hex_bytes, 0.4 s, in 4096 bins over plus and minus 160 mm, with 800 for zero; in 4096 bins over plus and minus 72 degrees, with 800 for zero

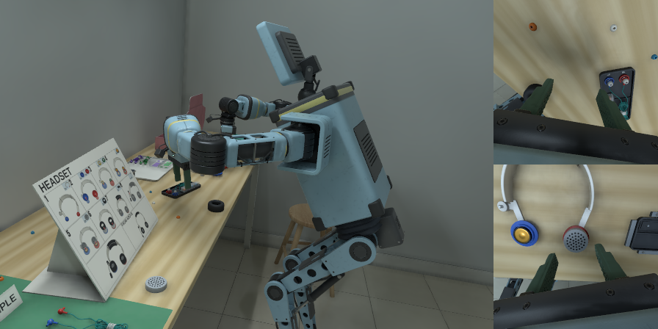R -57 491 1759, -1 100 -1, -11 1 99, 60. L -181 496 1295, 13 99 8, -57 1 82, 70. Base. Camera 586, 3 30 95, 99 -10 0

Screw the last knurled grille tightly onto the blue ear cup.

800800800800800800749AB53F679F7FE8367F15F3800800800
